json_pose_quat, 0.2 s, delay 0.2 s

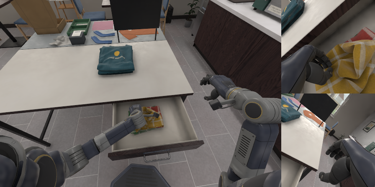R 469 -254 1021, 40 7 -91, 90 15 40, 52, tips 15 13 124, 21 80 126, 4 80 125, -13 81 122, -27 83 109. L 479 54 711, 7 1 -100, -97 -21 -7, 3, tips 17 -44 119, 20 -59 123, 4 -64 124, -12 -64 122, -27 -65 109. Base. Head 5 52. Camera 108 6 1430, 61 5 -79, 9 -100 0
{"right": {"position": [0.469, -0.254, 1.021], "rotation": [0.133, 0.632, 0.747, 0.158], "gripper": 0.052, "thumb": [0.015, 0.013, 0.124], "index": [0.021, 0.080, 0.126], "middle": [0.004, 0.080, 0.125], "ring": [-0.013, 0.081, 0.122], "little": [-0.027, 0.083, 0.109]}, "left": {"position": [0.479, 0.054, 0.711], "rotation": [0.026, -0.778, 0.627, -0.021], "gripper": 0.003, "thumb": [0.017, -0.044, 0.119], "index": [0.020, -0.059, 0.123], "middle": [0.004, -0.064, 0.124], "ring": [-0.012, -0.064, 0.122], "little": [-0.027, -0.065, 0.109]}, "base": [0.000, 0.000, 0.000], "head": [0.087, 0.907]}

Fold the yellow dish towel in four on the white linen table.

{"right": {"index": [0.021, 0.081, 0.126], "middle": [0.004, 0.081, 0.125], "little": [-0.027, 0.084, 0.109]}, "left": {"position": [0.480, 0.054, 0.711], "gripper": 0.000, "thumb": [0.017, -0.049, 0.118], "index": [0.020, -0.053, 0.122], "middle": [0.004, -0.060, 0.123], "ring": [-0.012, -0.059, 0.122], "little": [-0.027, -0.061, 0.109]}}
